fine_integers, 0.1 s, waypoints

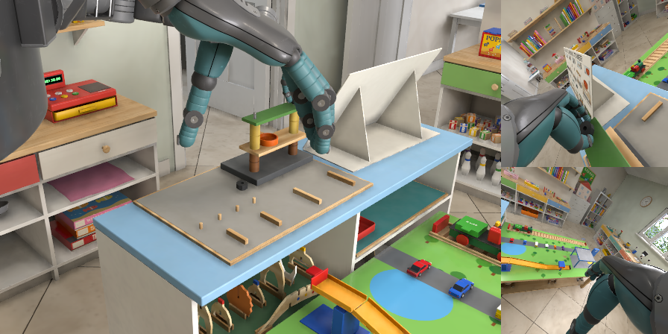R 388 -361 485, 0 0 -100, 100 0 0, 96, tips 15 -12 123, 21 106 124, 4 106 125, -13 107 122. L 574 565 195, -1 1 -100, -86 -51 1, 22, tips 15 -30 124, 24 -66 125, 6 -66 124, -10 -41 59. Base. Camera 351 -829 682, 7 89 -44, 100 -7 1
38776,-36108,48464,-22189,-22217,-26,9600,1495,-1203,12307,2111,10565,12424,395,10633,12532,-1254,10668,12163,57403,56462,19453,-27253,15577,261,2151,1490,-2970,12366,2417,-6649,12521,550,-6592,12434,-1027,-4113,5889,0,0,0

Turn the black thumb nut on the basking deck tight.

38758,-36122,48497,-22197,-22220,-4,9600,1492,-1200,12307,2112,10562,12425,393,10631,12533,-1256,10666,12164,57544,56552,19557,-21414,22996,147,656,1547,-4240,12027,2295,-5792,12320,647,-5877,12310,-1029,-4270,5548,5,-15,-7
